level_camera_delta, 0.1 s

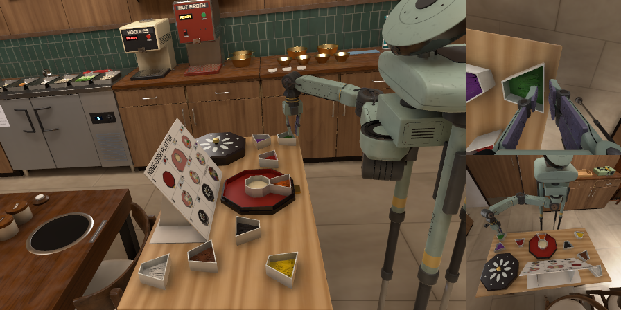R 219 675 1482, 0 100 0, 100 0 7, 20. Base. Camera 731, -5 46 89, 99 10 0

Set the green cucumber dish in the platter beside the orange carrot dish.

R500512500500500500500 B500500500
